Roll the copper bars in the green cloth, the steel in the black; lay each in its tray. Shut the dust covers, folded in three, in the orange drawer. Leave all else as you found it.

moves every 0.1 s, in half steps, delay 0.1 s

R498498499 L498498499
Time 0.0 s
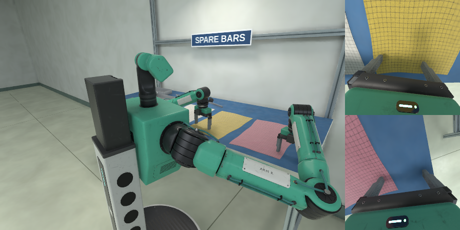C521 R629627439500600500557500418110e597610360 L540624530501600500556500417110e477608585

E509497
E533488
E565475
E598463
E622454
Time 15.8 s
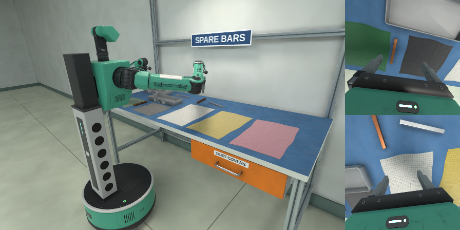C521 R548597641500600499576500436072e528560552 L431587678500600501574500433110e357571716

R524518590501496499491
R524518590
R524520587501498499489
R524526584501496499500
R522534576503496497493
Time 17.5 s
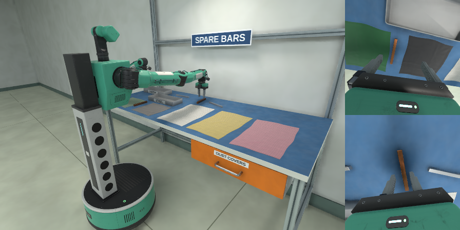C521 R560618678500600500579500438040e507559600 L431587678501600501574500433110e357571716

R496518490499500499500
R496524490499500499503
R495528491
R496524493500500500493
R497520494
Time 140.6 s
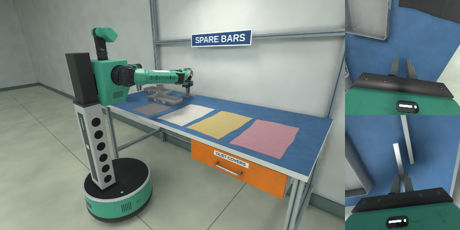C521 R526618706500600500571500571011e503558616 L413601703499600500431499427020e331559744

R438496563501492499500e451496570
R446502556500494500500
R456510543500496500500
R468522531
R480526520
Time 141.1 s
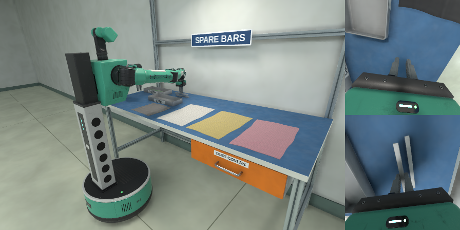C521 R513621721500600499567500574011e490559630 L412601703499600500431499427020e331560744

R490516507
R496502499
hold
hold
hold
hold
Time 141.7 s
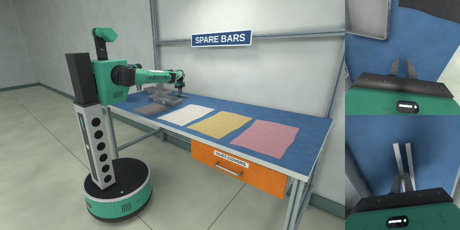C521 R511624722500600500567500574011e489560631 L412601703499600500431499427020e331560744

R500496494
hold
hold
hold
R503504494
R504514493
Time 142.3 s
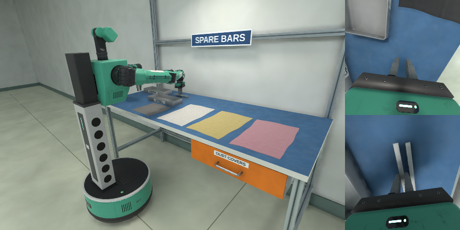C521 R512624722500600500567500574011e489560631 L412601703499600500431499427020e331560744

R503518494
R500514494
R499506496
R499500496
hold
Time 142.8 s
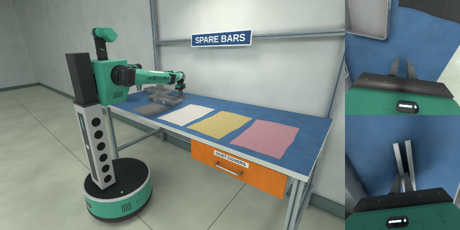C521 R512628722500600500567500574011e488562631 L412601703499600500431499427020e331560744

hold
R499500496500498500515
R499500496500498500505
hold
hold
hold
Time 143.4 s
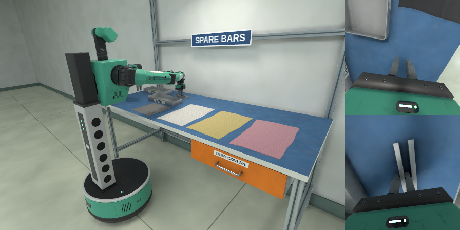C521 R512628721500600500567500575016e488562631 L412601703499600500431499427020e331560744

hold
R497486497
R497478497500502500500
R499476496
R500478497
R504484501
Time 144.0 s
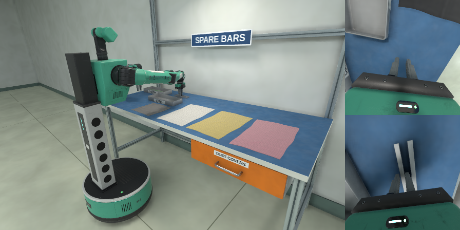C521 R512624722500600500567500574016e489560631 L412601703499600500431499427020e331560744

R508492506500500500519
R508496509
R507498507501500499529
R504498501
R503500497500500500500
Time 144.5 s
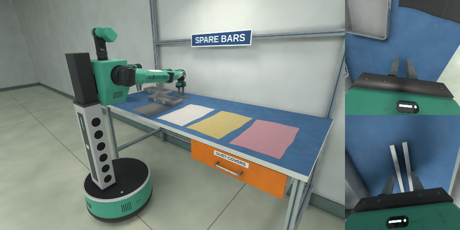C521 R514623724500600500567500574053e484559636 L412601703499600500431499427020e331560744

R499504496
R496510496
R497514494
R500514494
R500512494
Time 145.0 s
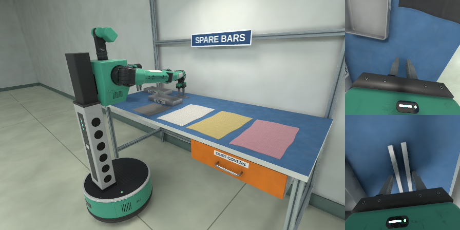C521 R515626725500600500567500574053e481560637 L412601703499600500431499427020e331560744

R497508494
hold
hold
hold
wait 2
R497498491
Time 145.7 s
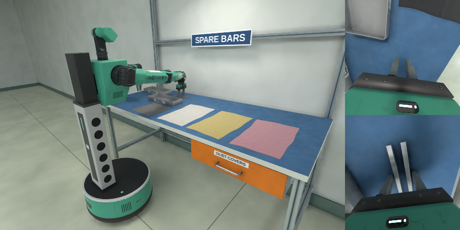C521 R515628725500600500567500574053e481561638 L412601703499600500431499427020e331560744

hold
hold
hold
hold
R497498494500500500491
hold
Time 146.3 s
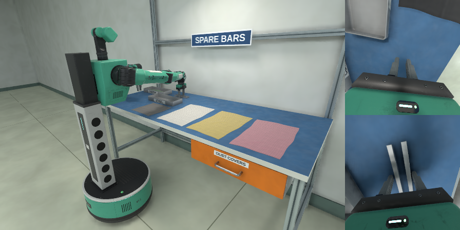C521 R515628724500600500567500574044e482561637 L412601703499600500431499427020e331560744

hold
hold
R497498494500500500491
hold
hold
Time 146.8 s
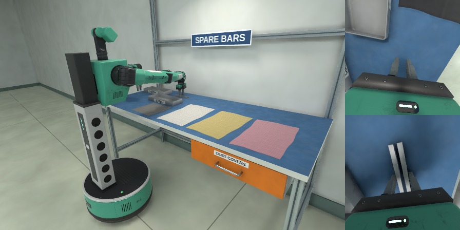C521 R515628724500600499567500574035e481561637 L412601703499600500431499427020e331560744

R499498496501500499490
hold
R499498493
R499496493500500500474
hold
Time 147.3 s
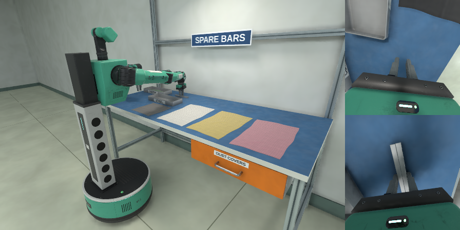C521 R515628724501600500567500574023e482561637 L412601703499600500431499427020e331560744

hold
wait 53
R496480493
R494460491
R493442490501498501500
R489432489e524468485
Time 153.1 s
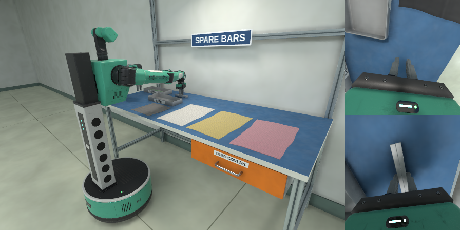C521 R514623724501600500567500574023e486559634 L413601703499600500431499427020e331560744

R476434481
R464442468
R451462458
R441478454500502503500
R436490454
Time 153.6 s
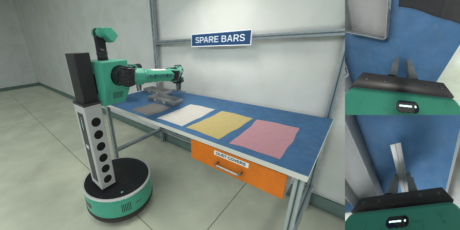C521 R505610716501600500567499574023e499555621 L412601703499600500431499427020e331560744

R434494452499502501500e526506461
R436494451
R436492451
R436494454500502503500
R437494455
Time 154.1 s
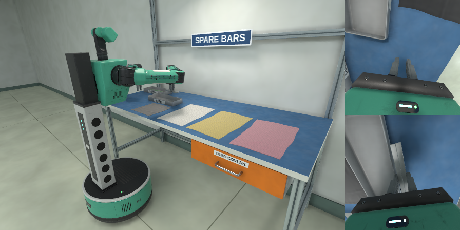C521 R488609703500600500568500573023e506558610 L412601703499600500431499427020e331560744

R437494455500502500500
R436494454e509504483
R437494455e506502489
R440494455499502501500e504506490
R441496457e503508492
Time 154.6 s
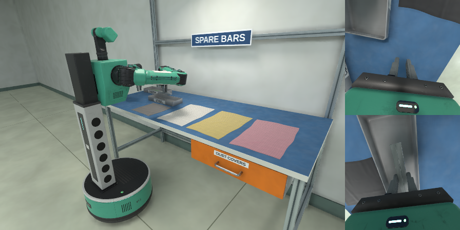C521 R471608691500600500569500572023e509559605 L412601703499600500431499427020e331560744

R445496461
R455494468
R465494476500502500500
R480496486
hold
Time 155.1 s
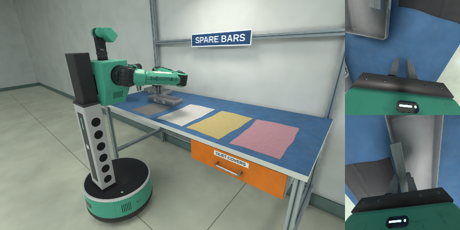C521 R459608682500600500570500571023e509561604 L412601703499600500431499427020e331560744

hold
hold
hold
hold
B499499500
B497498500
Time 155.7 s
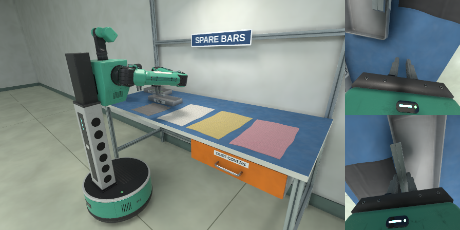C521 R459608682500600500570500571023e509561603 L412601703499600500431499427020e331560744

B496497500
B495497500
B494496500
B493495500
B493495500
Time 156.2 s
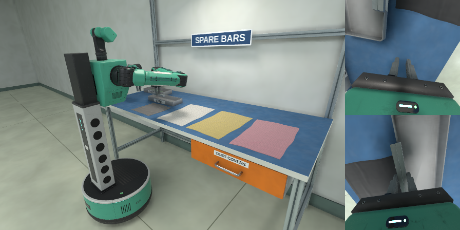C521 R458608679500600500570500571023e509561600 L412601699499600500431499427020e330560740

B492495500
B492494500
B492494500
B492495500
B492495500
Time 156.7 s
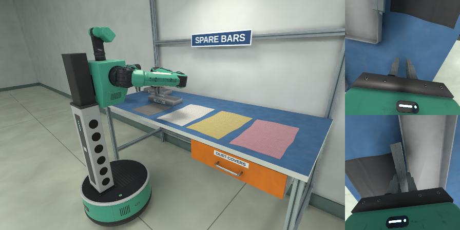C521 R457608673500600500570500571023e508561595 L411601694499600500431499427020e330560735

B493495500
B494496500
B495497500
B496497500
B497498500
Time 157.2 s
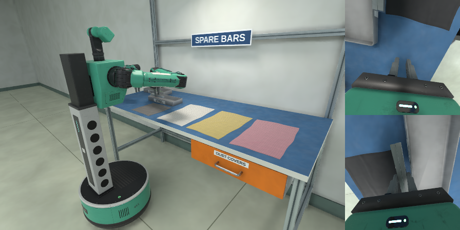C521 R457608669500600500570500571023e507561591 L410601690499600500431499427020e329560731

hold
hold
B499499500
B497498500
B496497500
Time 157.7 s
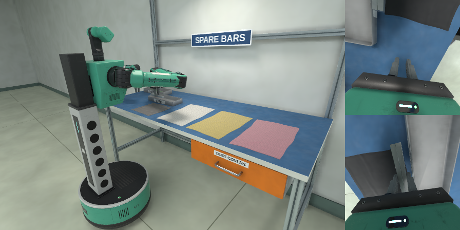C521 R457609669500600500570500571023e507561590 L410601689499600500431499427020e329560730

B495496500
B494496500
B493495500
B492495500
B492495500
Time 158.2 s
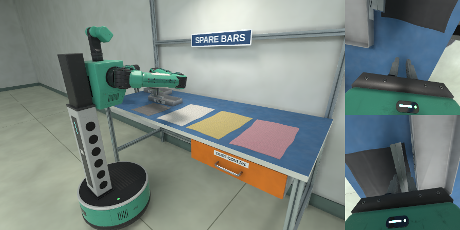C521 R456608664500600500570500571023e506561586 L410601685499600500431499427020e328560726

B492494500
B492494501
B492495500
B492495500
B493495500
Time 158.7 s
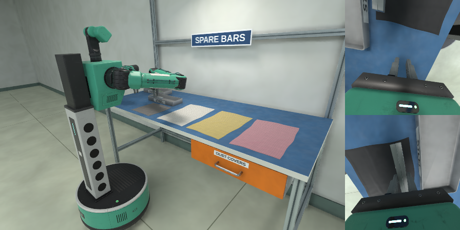C521 R455608659500600500570500571023e505561580 L409601680499600500431499427020e327560721

B494495500
B495496500
B495497500
hold
B498499500
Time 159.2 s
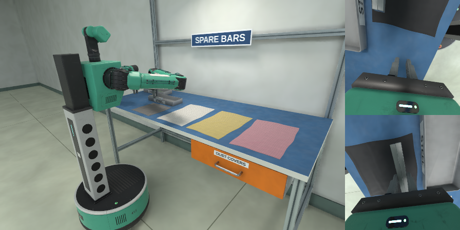C521 R455608655500600500570500571023e505561577 L408601676499600500431499427020e327560717

hold
hold
B498499500
B496497500
B495496500
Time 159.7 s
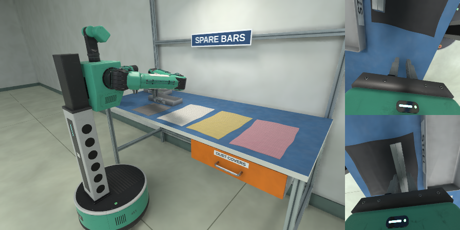C521 R454609654500600500570500571023e505561576 L408601675499600500431499427020e326560716

B495496500
B494496500
B493495500
B492495500
B491494500
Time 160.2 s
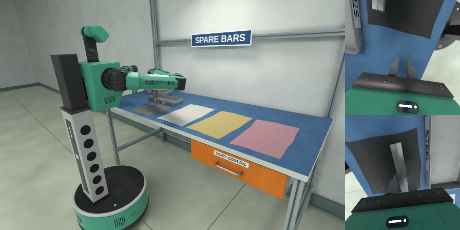C521 R454608650500600500570500571023e504561571 L407601671499600500431499427020e326560712

B491494500
B492494500
B493495500
B493495500
B493496500
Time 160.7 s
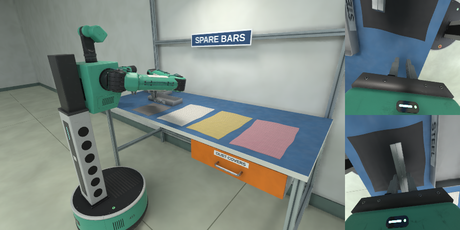C521 R453608645500600500570500571023e503561566 L407601665499600500431499427020e325560706

B494496500
B495497500
B497498500
B498499500
hold
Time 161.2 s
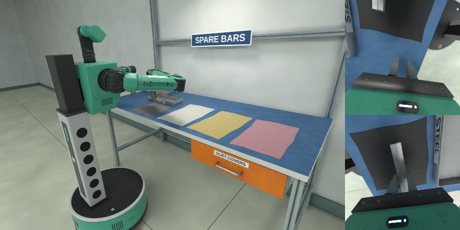C521 R452608642500600500570500571023e503561563 L406601663499600500431499427020e324560704

B498498500
B496497500
B495497500
B497497500
hold
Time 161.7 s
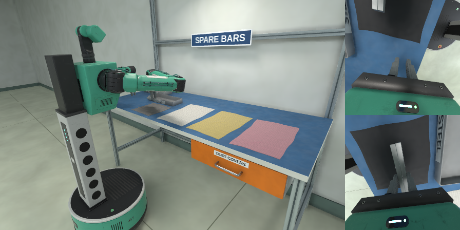C521 R452608639500600500570500571023e502561561 L405601660500600500431500427020e324560701

hold
hold
hold
hold
hold
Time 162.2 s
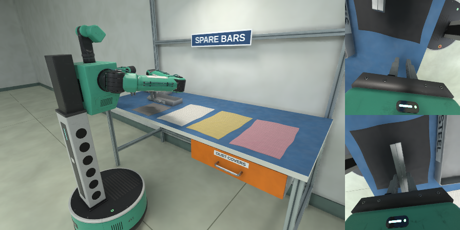C521 R452608640500600500570500571023e503561561 L406601660499600500431499427020e324560701

hold
R500498497
R497500497 L499500496
R489504494 L497502491
R480508488 L497508486
R475512486 L496512482
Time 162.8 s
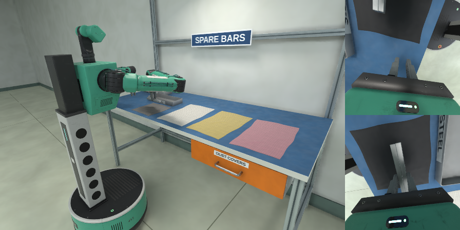C521 R451610639500600500570500571023e502562561 L406602660499600500431500427020e325560701

R471516484 L496514479500502500500
R466520483 L497516477
R465522481 L496516476
R466524483 L495518477
R472528485 L496518476501502499500
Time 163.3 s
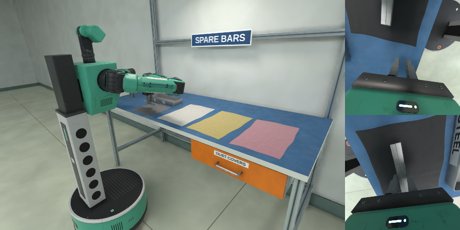C521 R442616635500600500570500571023e501567562 L405607654499600500431499428020e326563701

R483532488 L496516476
R493532493 L496514479
R499526496 L497510483
R499518499 L499506487
R499506499 L499504493
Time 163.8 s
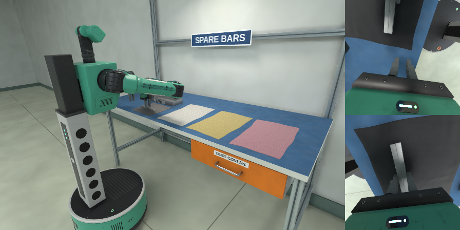C521 R439625633500600500570500571023e499572562 L404611649500600500430500428020e328566700

L497500497
hold
hold
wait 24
R500500497
R500502497
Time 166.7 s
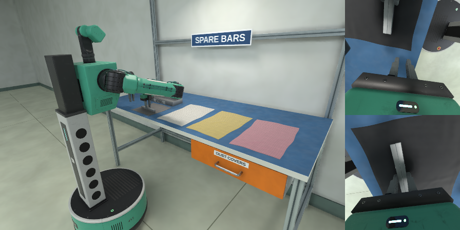C521 R439626633500600500570500571023e499572562 L404611649500600500430500428020e328566700

R500504497
R499502499
R499500499
hold
hold
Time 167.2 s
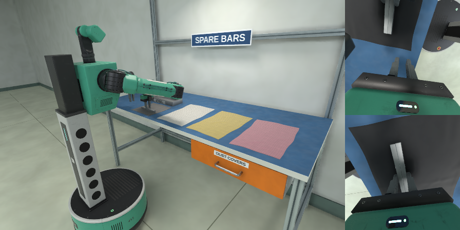C521 R439628633500600500570500571023e499573562 L404611649500600500430500428020e328566700

hold
R500498497
hold
hold
hold
R500498497500500500500
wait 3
R499498499500500500514
R499498499500500500507
hold
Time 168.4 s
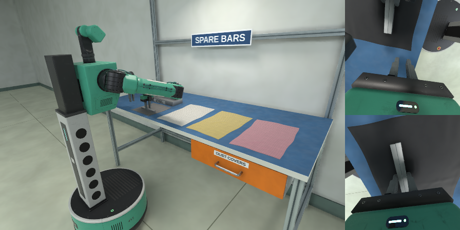C521 R439628633500600500570500571036e499573562 L404611649500600500430500428020e328566700

hold
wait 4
R500500500
R501500501
hold
hold
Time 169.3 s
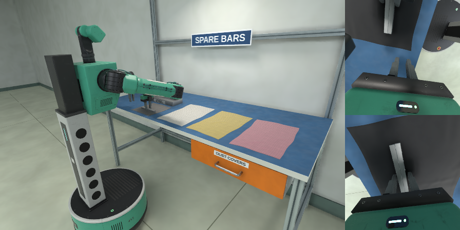C521 R439628633500600500570500571030e499573562 L404611649500600500430500428020e328566700

hold
R499484499 L501502496500502500500
R500472497 L503506492
R499464496 L506508489
R499462490 L510510485
R499470476 L513512479
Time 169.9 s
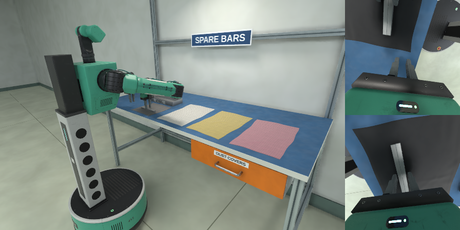C521 R439622633500600500570500571030e500570562 L405613647500600500430500429020e330568700

R499482459 L514514475
R499492450 L516514473
R499496450500500500503 L516514473
R499500450 L516512473
R501502449500500500490 L517510475
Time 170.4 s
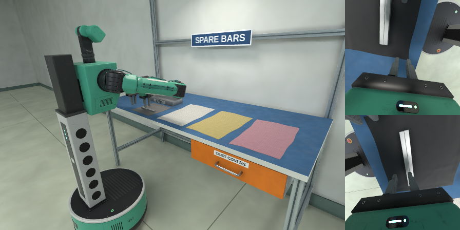C521 R439619622500600500570500571033e504570554 L410617641500600500429500429020e338572698

R501502449 L517508475
R499502450500502500496 L516508473
R498510458 L513512476
R499518467 L510518482
R499520482 L506522489
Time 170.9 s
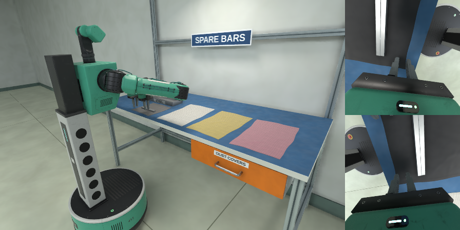C521 R440621609500600501571499571020e507572544 L414621634500600500429500429020e346575695

R499518493 L501522496
R499512499 L499512499
hold
hold
hold
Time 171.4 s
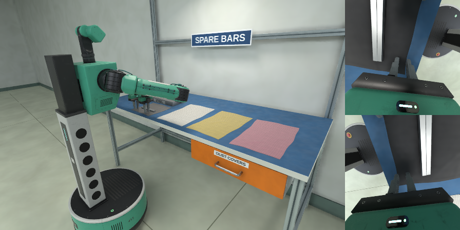C521 R440624608500600500571500571020e507573543 L415625634500600500429500429020e346577694

R497506497 L499504499
R496514496 L500512500
R496516496 L500514500
R499514496 L500512500
hold
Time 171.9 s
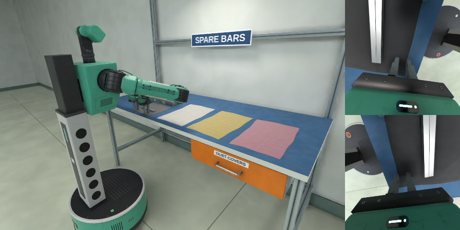C521 R439628607500600500571500571020e506575542 L415628634500600500429500429020e345578694

R499502499
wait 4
L499500499
R499502499 L499504499
R499504499 L499504499
R499504499 L499504499
